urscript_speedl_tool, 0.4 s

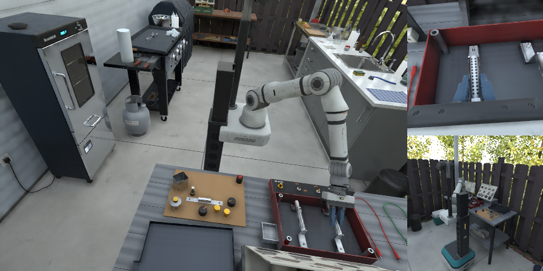R 602 803 458, -9 72 -69, -99 -1 12, 20. Base. Camera 1726, 4 63 78, 100 -7 0

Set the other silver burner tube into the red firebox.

speedl(in_tool([-0.014, 0.000, 0.014, 0.00, 0.00, 0.00]), a=5)
rq_move(255)
set_base([0.000, 0.000, 0.000])
